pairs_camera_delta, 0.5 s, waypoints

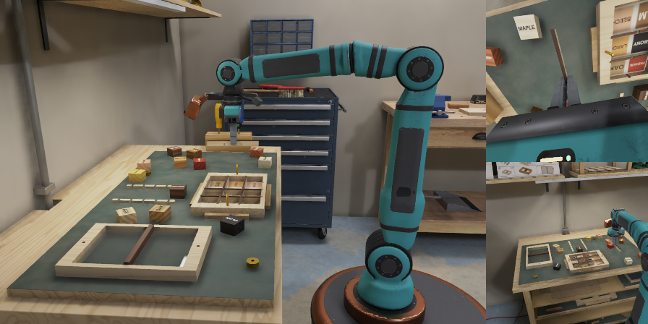R -31 -73 1381, 2 95 30, -5 30 -95, 4. Base. Camera 466, -1 -96 -29

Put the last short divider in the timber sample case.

position x=+9 y=+81 z=-129 rotation rx=-0.5 ry=+1.4 rz=+0.5 grip=-4 | base forward=+0 left=+0 turn_left=+0.0
